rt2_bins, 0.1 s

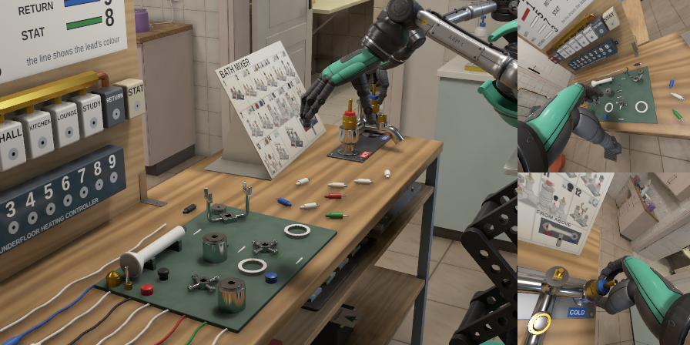R 503 -222 115, 0 0 -100, 94 -34 0, 27, tips 15 26 124, 23 69 125, 6 68 125, -11 43 56, -22 42 50. L 311 493 274, 1 0 -100, -88 -48 -1, 96, tips 15 12 123, 21 -106 124, 4 -106 125, -13 -107 122, -28 -104 102. Base. Camera -166 1637 648, 46 -81 -36, -87 -49 0

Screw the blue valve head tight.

0 128 128 128 128 128 86 221 128 128 128 128 128 128 128 128 128 128 128 128 128 128 128 128 128 128 128 128 128 0 128 128 128 128 128 128 128 128 128 128 128 128 128 128 128 128 128 128
